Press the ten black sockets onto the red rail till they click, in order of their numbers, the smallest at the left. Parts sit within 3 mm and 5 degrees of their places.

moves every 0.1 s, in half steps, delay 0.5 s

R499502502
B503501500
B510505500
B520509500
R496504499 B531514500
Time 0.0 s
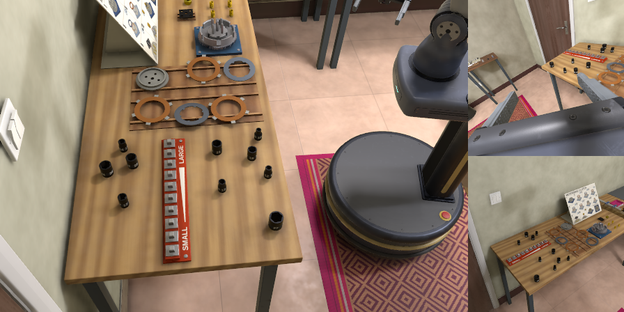C552 R599685522455527415411498546110e680615537

B539517500
B546520500
B552523499
B556525499
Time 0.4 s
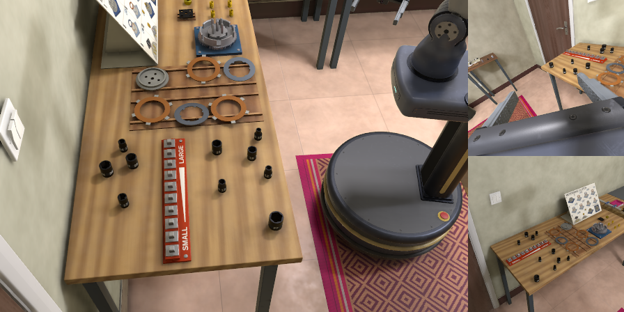C552 R595685521455526415411497546110e675615535

B557526500
B560527500
B559527500
B555525500
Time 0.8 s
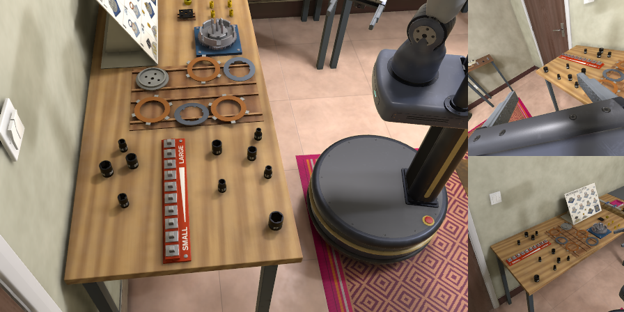C552 R573685515455526415411498546110e654615529

B550523499
B544520499
B536516500
B528512500
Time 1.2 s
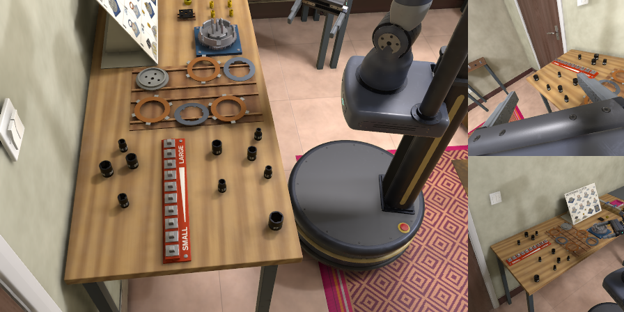C552 R544686505455527415411498546110e627615520

B518508500
B508504500
hold
hold
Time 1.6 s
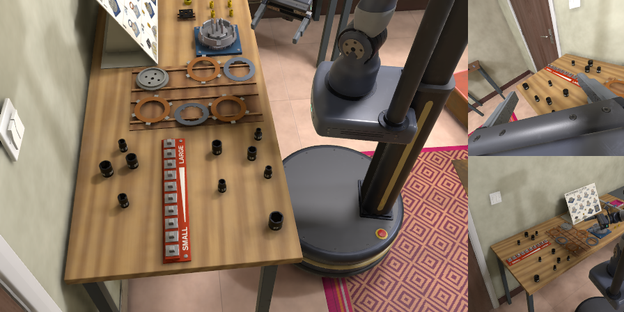C552 R524686500455527415411498546110e608616512

hold
hold
hold
hold
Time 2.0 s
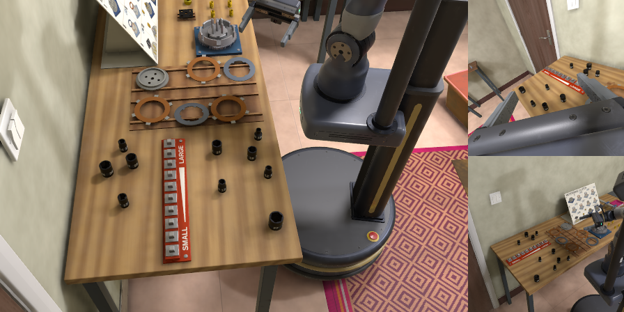C552 R520686498455527415411498546110e604616510

R504504491508496496460
R505508481514492492460
R506512472521490491460
R506516468526488488460
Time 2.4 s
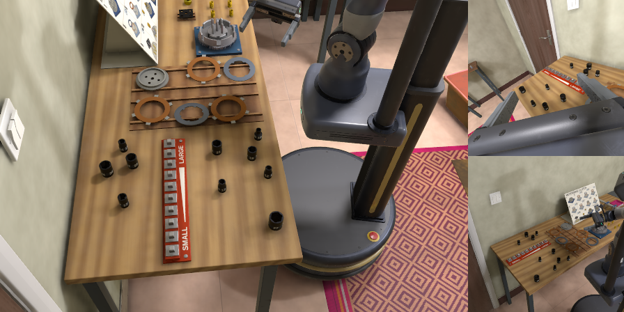C552 R520686498455527415411498546110e604616510

R506522466528488487500
R504532465530486488500
R505544463529486490500
R504558465529486490500
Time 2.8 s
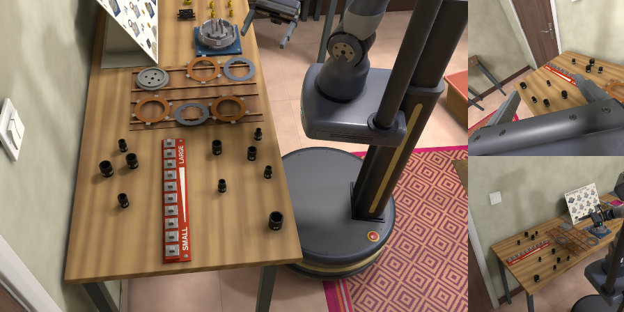C552 R520687494461537416409498541091e608616510

R504578467529486490500
R504592472526488493500
R504604478521490495500
R504602484514494497500
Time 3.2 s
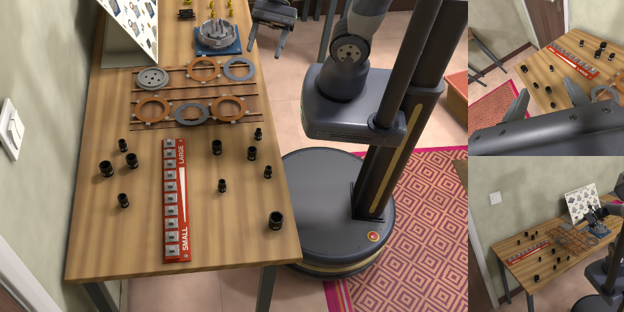C552 R520694486474558423405499531060e611617516

R503594493509496499500
R503586497506498500500
R503568499
R504548500
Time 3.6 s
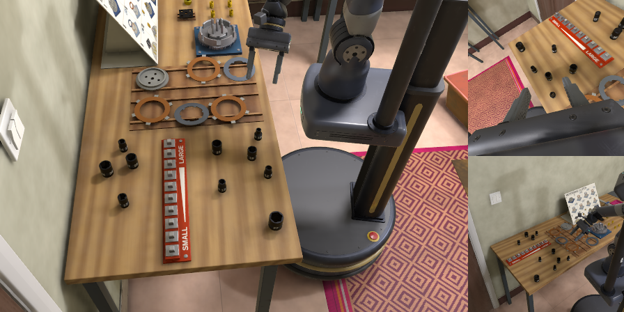C552 R521714479485574434402500522060e596614520

R504526501500500500500
R502508501
hold
hold
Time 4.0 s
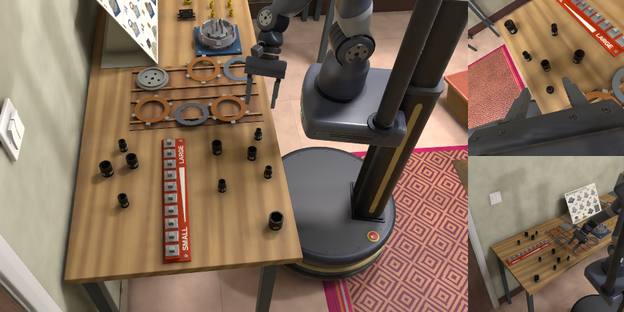C552 R521733477487577438402500520060e577615519

hold
hold
R504500501
hold
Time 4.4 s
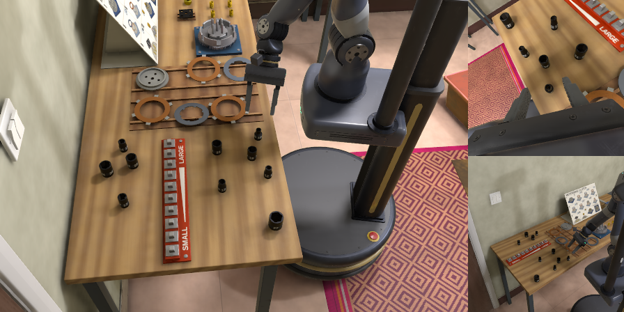C552 R521736477487577438402500520060e572616518

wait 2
R503520486500500500479
R501540475
R501556475
R502562484
R503552493500500500500
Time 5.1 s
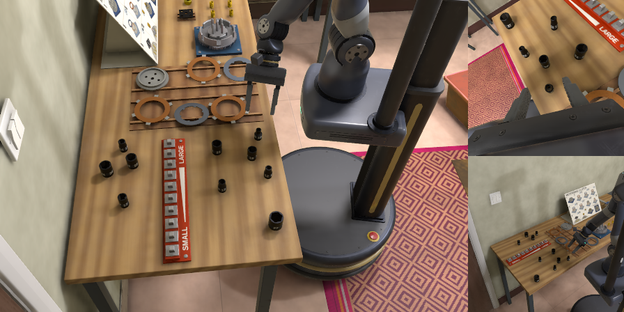C552 R521736477487577438402500520060e572616518

R503538497500500500461
R503522499
hold
R504502501
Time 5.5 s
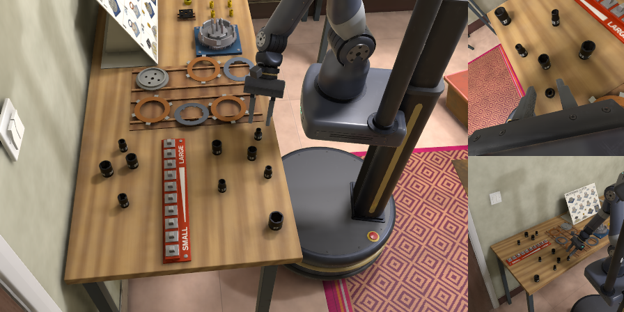C552 R521747473488578438402500520039e557620514

hold
hold
hold
hold
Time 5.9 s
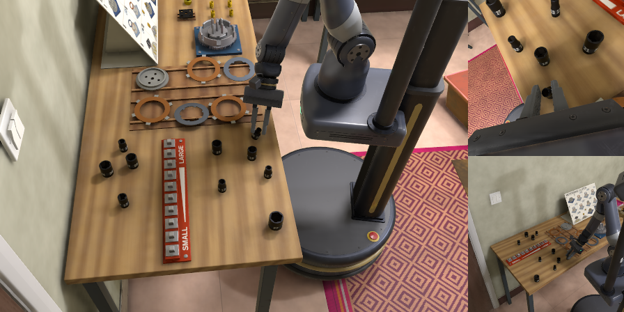C552 R521753472488578438402500519015e550623512

R504504501
hold
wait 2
R503484499
R502464494
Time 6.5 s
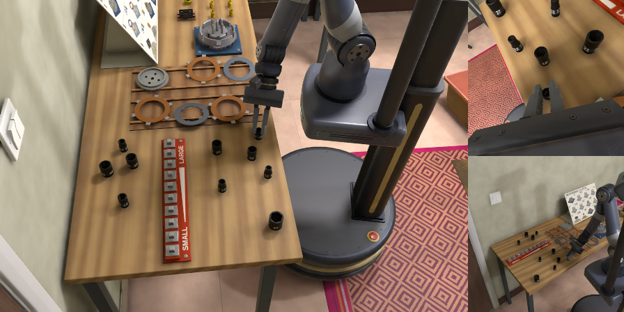C552 R521753472488578438402500520014e550624512

R489450477500502500500
R476446455500504500500
R464456435500506500500
R455468421497508501500
R448480410497508501500
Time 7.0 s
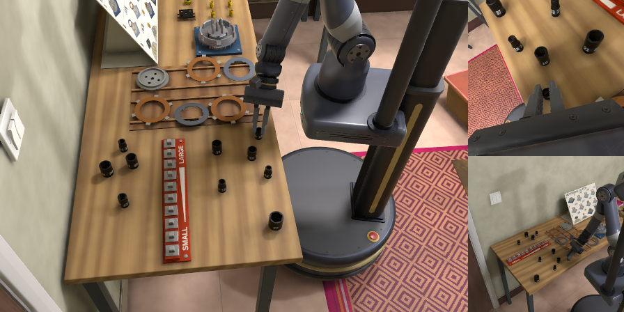C552 R521750472488578438402500520014e555621513

R450488411498508499500
R450492411498510499500
R449496413499510502500
R448498412499510502500
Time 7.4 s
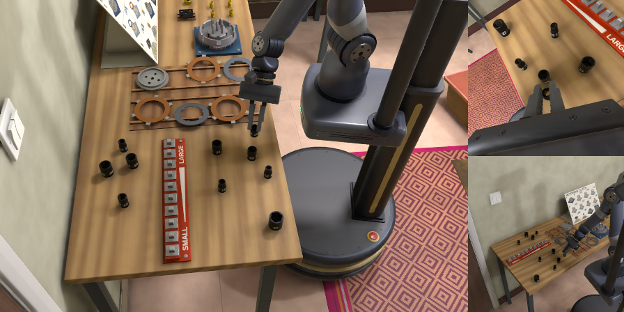C552 R514740461486578439403500523014e564619510

R448498410498510499500
R446500409498508499500
R448500412500508500500
R449500413500510500500
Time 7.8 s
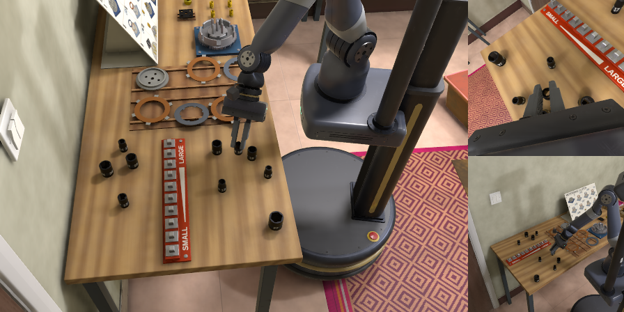C552 R502737441482578440404500529014e558622500

R448498412499510502500
R449498415497510501500
R449498413498510499500
R449500413500508500500
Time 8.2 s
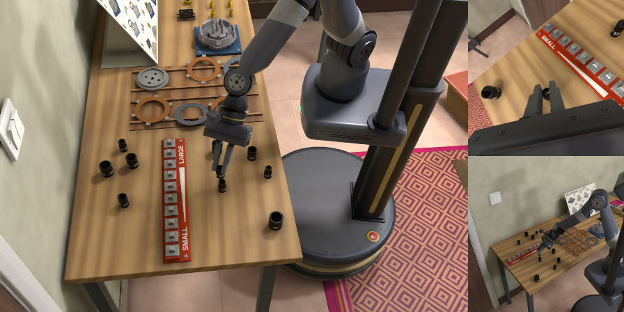C552 R490737420478578441406500535014e551629489

R451502415499508502500
R455506426497508501500
R464510437498508499500
R478518462
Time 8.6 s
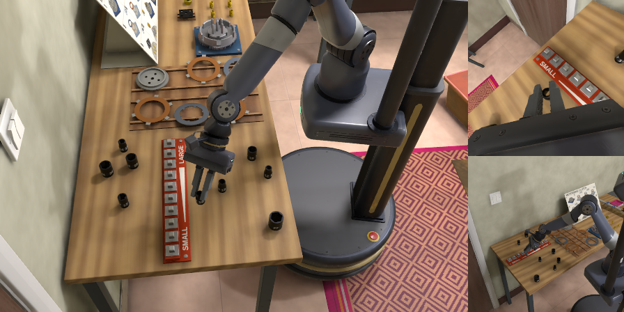C552 R478737400474578443409500542014e545638478

R490522481
R498514495
hold
R503500503
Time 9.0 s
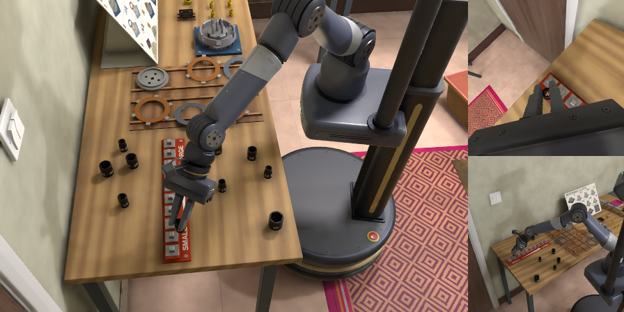C552 R467738382471578444412500547014e539651467

hold
hold
hold
R503498503
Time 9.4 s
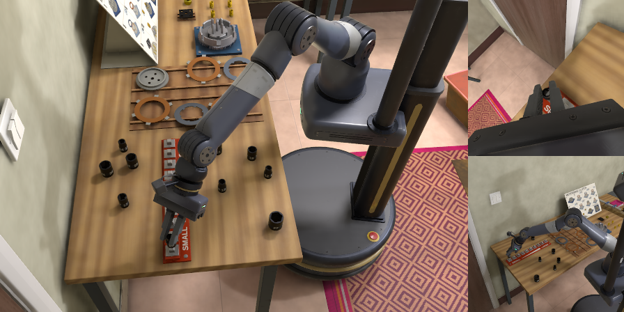C552 R464742378470578445412500548014e537655465

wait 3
R503510503500506500500
R500522504500510500500
R501528503500508500500
R503526503
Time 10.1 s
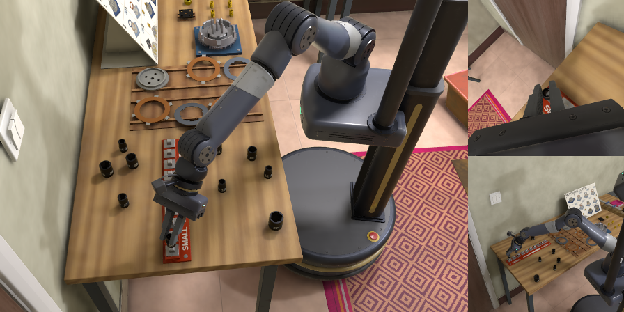C552 R464741378470578445412500548014e537654465

R505528504503500499500
R507534505505500498500
R508544507506500496500
R510548508507500494500
R510548508
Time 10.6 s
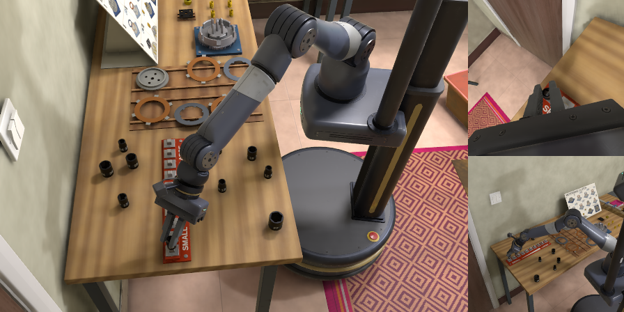C552 R464746378467578446415501553014e537656464

R510540508
hold
hold
R509518505503500497500
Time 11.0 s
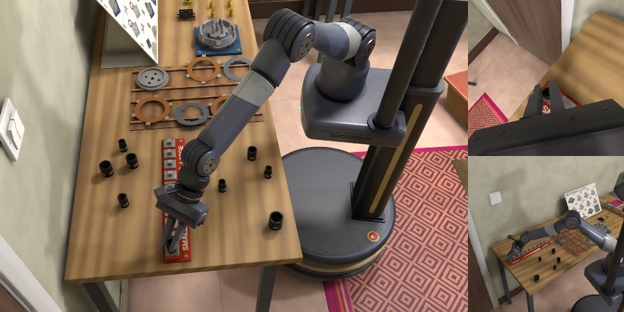C552 R464749378467578447415500553014e536659463

R505502504500500500500
R505498504
hold
hold
R505498504500500500510
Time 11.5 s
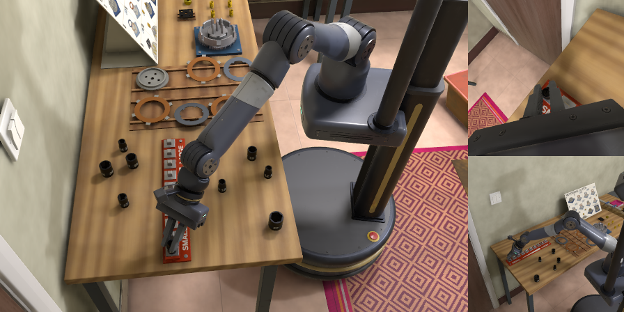C552 R464750378467578447415500553014e536659463

R505498504500500500506
hold
hold
R504484501
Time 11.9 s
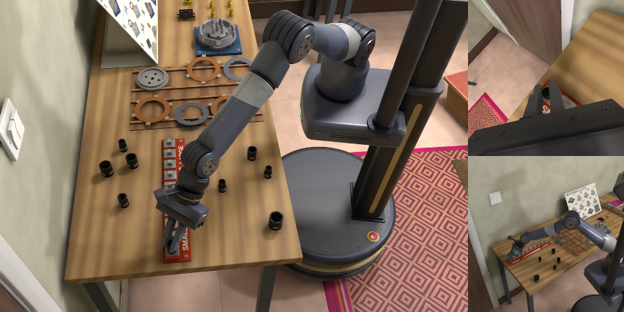C552 R464750378467578447415500553014e536658463

R505458504499498502500
R521450518496494499500
R547470541496490494500
R564486558495486492522
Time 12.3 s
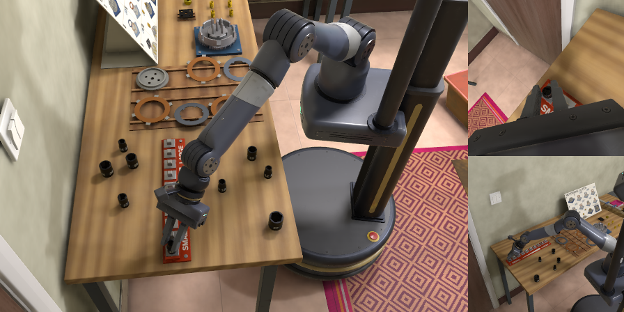C552 R464750379467578447415501553020e536658463

R574496566493486491500
R575500569493488491500
R577502569492490493500
R577502569493492495500
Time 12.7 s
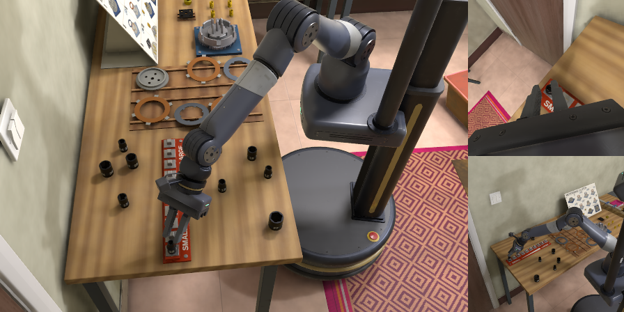C552 R469742383471578444413503549020e540650468

R576502571494494498500
R575502569496496500500
R573502568497498503500
R570502569498500506500
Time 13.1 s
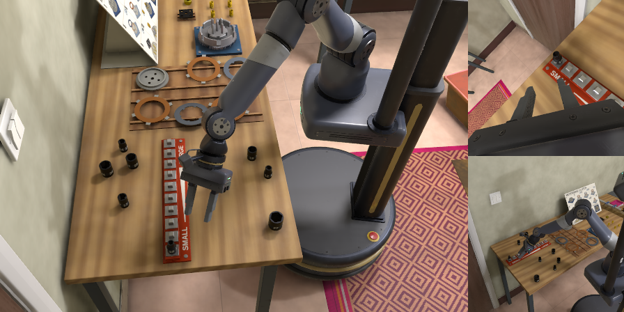C552 R485741397481575437409511541042e545638478

R571504572500500506500
R572506570504500508500
R572506570507500511500
R567510566507498509500
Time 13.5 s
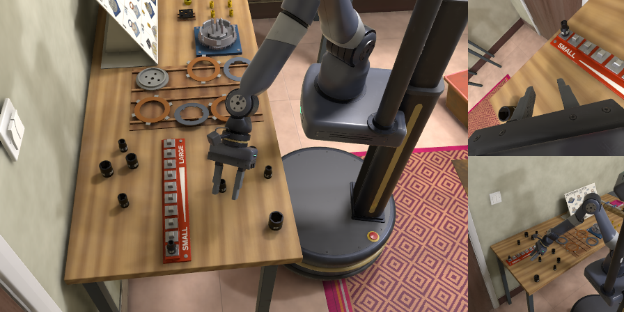C552 R501740412482573434408512538042e553629486

R561518559508498507500
R546526543509498504500
R529530526509498499500
R517526513507498498500
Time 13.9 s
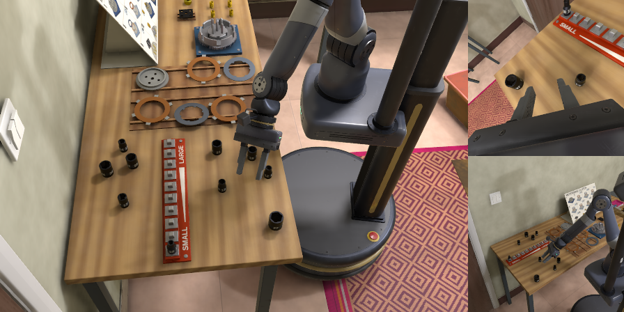C552 R516740428477573436408505539042e562622494

R509514505
hold
hold
hold
